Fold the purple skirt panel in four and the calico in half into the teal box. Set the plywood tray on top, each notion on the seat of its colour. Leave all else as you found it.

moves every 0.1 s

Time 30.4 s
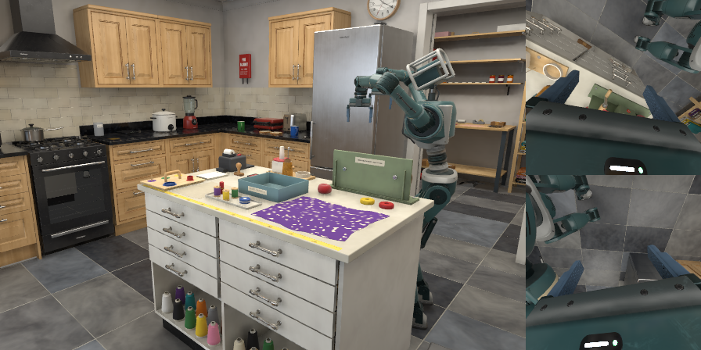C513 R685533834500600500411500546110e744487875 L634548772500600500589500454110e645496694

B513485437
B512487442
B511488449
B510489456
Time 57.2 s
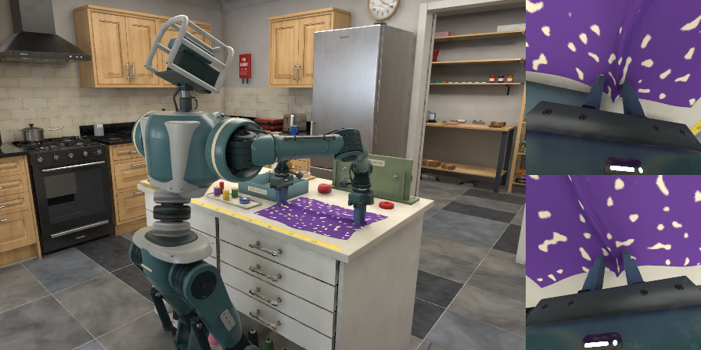C513 R589626580500600500567500574027e560541519 L519627641500600500433500426026e453538643

R500506498499500501490 L499505499499500501490
R500505499500500500490 L499505499499500501490
R500505498500500500490 L499505499500500501490
R500505498499500501493 L499504499500500501493
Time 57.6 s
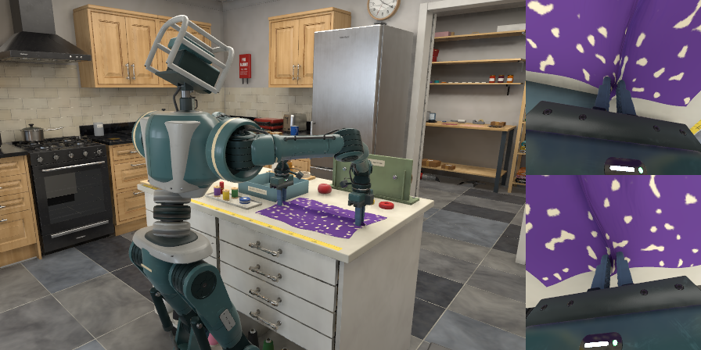C513 R589626580500600500567500574008e560541518 L519627641500600500433500426008e453538643

R501505499499500501494 L499504499499500500494
L500504500499500500500
hold
hold
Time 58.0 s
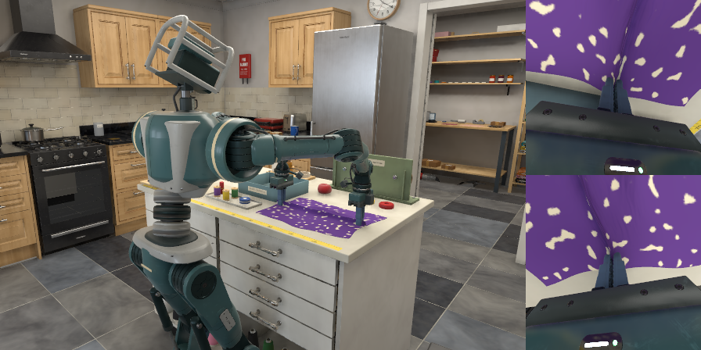C513 R589626580499600500567501574003e560542518 L519627640500600499433499426003e453538643

R501495500500500499500 L501494502501500500500
R503483502501500498500 L503483504502500499500
R506468505503500497495e500479494 L505468506503500497500
R508458508505500496500e500477494 L506458508504500496500
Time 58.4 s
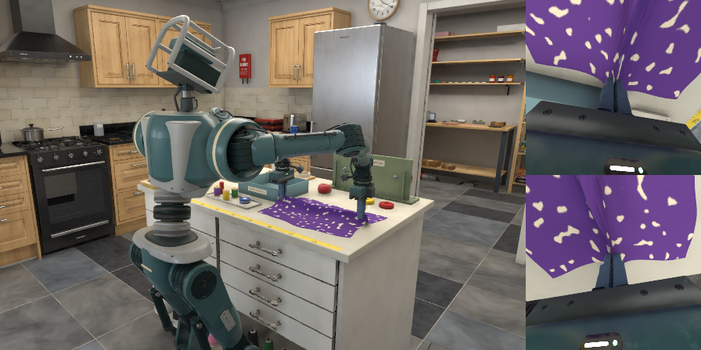C513 R591617581503600502567496575002e560537517 L521618642503600502433504426003e452534643

R510454512506500495500 L509454512506500495500
R514455516506500494500 L514455515507500494500
R518454520507500493500 L518454520508500493500e497475495
R521454524509500492500 L520454524509500492500e499477493
